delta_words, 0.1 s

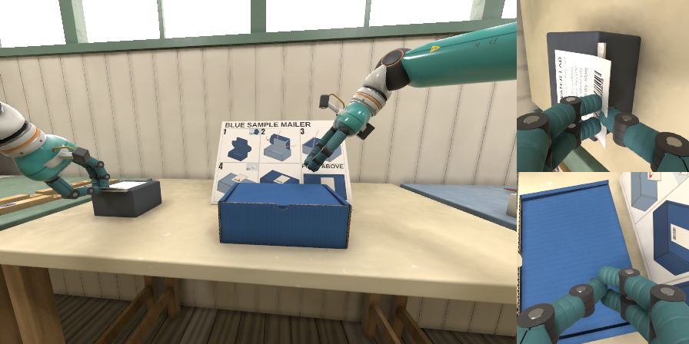R 127 52 413, -59 79 15, 24 0 97, 0, tips 0 -5 145, 12 4 147, -12 5 146. L -388 111 419, 7 70 71, -7 71 -70, 0, tips 0 6 144, 12 -8 146, -12 -8 146. Base. Camera 998, 0 17 98, 100 0 0

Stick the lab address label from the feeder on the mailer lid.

R right 0t500502499i500498499m500498499 L down 3 near 2 tipaway 0t500479487i500521489m500520490 B500500500
